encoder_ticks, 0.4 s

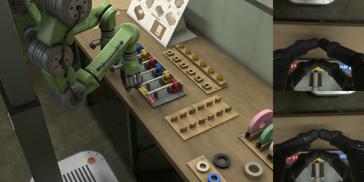R joints -18 -32 31 115 117 151 45, 305 -128 54, 0 0 -100, 0 100 0, 0, tips 18 -6 146, 18 7 146, -18 6 146, -18 -6 146. L joints -31 -30 35 108 119 149 60, 305 64 53, 0 0 -100, -1 100 0, 0, tips 18 7 146, 18 -6 146, -18 -6 146, -18 7 146. Torso joints 791. Base. Camera -182 -1154 1001, 34 68 -65, 88 -48 -4
1848,1681,2397,3360,3382,3765,2561,0,18,-6,146,18,7,146,-18,6,146,-18,-6,146,1700,1704,2450,3278,3399,3748,2726,0,18,7,146,18,-6,146,-18,-6,146,-18,7,146,791,0,0,2048

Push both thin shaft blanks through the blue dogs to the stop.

1700,1705,2368,3371,3368,3783,2694,0,18,-3,144,18,2,145,-18,2,144,-18,-2,144,1799,1618,2443,3356,3427,3714,2655,0,18,4,145,18,-3,145,-18,-3,144,-18,3,145,791,0,0,2048
